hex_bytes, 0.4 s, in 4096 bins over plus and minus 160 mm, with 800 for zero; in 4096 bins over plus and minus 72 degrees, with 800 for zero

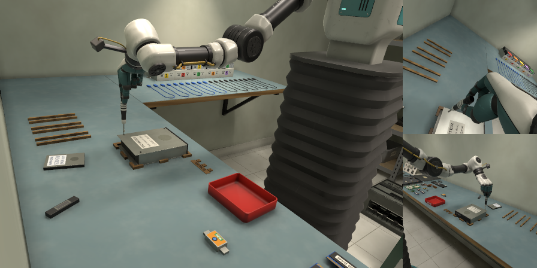R -206 265 834, -6 100 4, -40 -6 91, 3, tips 18 34 124, 16 61 125, 6 43 66, -9 41 59, -20 38 55. Base. Camera 1226, 4 40 92, 100 -9 0

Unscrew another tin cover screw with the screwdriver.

7F583280A82E83C41BFFF800800800800800800800800800800800800800800800800800800
